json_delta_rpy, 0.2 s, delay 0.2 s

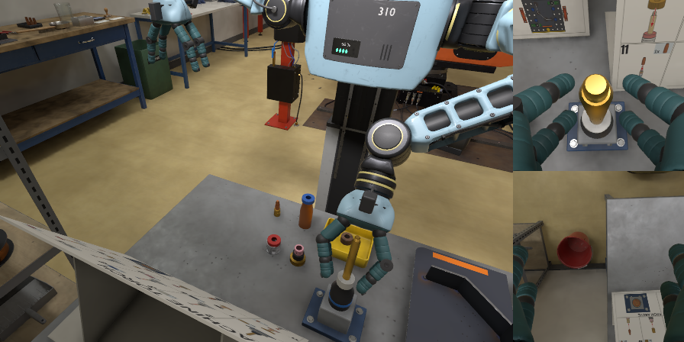R 365 -372 347, 0 0 -100, 0 100 0, 112, tips 19 -66 131, 19 66 131, -19 66 131, -19 -66 131. L 600 122 144, 71 -1 -71, -1 -100 0, 38, tips 18 27 131, 19 -27 131, -19 -28 131, -19 27 131. Base. Camera 914 136 554, -71 -39 -59, -48 88 0

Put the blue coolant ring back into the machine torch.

{"left": {"position": {"x": -26.8, "y": -2.8, "z": 0.3}}}
